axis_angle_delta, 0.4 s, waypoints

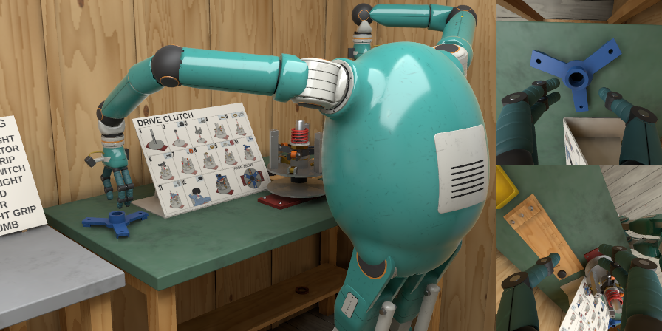R 401 -293 311, 0 0 -100, -93 37 0, 58, tips 0 -38 145, 12 37 147, -12 37 146. L 480 540 79, 0 0 -100, 100 7 0, 58, tips 0 38 145, 12 -37 147, -12 -37 147. Base. Camera -1029 1179 604, 79 -56 -26, -58 -81 -1

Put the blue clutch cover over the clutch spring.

right position: 0.0 0.1 0.1; rotation: 0.20 0.98 -0.09 0.5; gripper: 5.8; thumb: 0.0 -0.1 0.0; index: 0.0 0.0 0.0; middle: 0.0 0.0 0.0
left position: 0.1 0.2 -0.2; rotation: 0.57 -0.78 0.25 0.3; gripper: 5.7; thumb: 0.0 0.0 0.0; index: 0.0 0.0 0.0; middle: 0.0 0.0 0.0
base: 0.0 0.0 0.0
